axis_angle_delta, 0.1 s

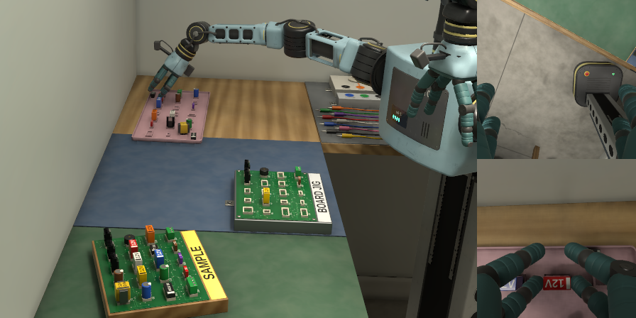R 460 -775 43, 51 -25 -82, -46 -89 -1, 17, tips 19 -18 131, 19 15 131, -19 21 131, -19 -21 131. L 402 401 355, 0 0 -100, 0 -100 0, 112, tips 19 66 131, 19 -66 131, -19 -66 131, -19 66 131. Base. Camera 1200 1217 755, -42 -81 -40, -90 44 5

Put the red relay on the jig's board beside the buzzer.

right position: 0.0 0.0 0.0; gripper: 0.8; thumb: 0.0 0.4 0.0; index: 0.0 -0.6 0.0; middle: 0.0 0.1 0.0; ring: 0.0 -0.1 0.0
base: 0.0 0.0 0.0
